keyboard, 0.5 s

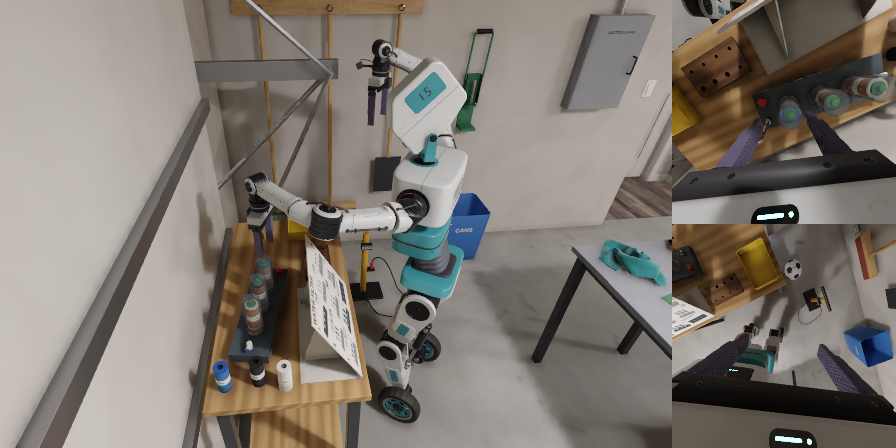R 172 564 1574, 0 100 0, 45 0 89, 128. L -247 878 1113, 1 100 0, -21 0 -98, 82. Base. Camera 1105, 0 57 82, 100 -1 0

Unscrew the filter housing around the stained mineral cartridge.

L> a11 f9 s12 q1
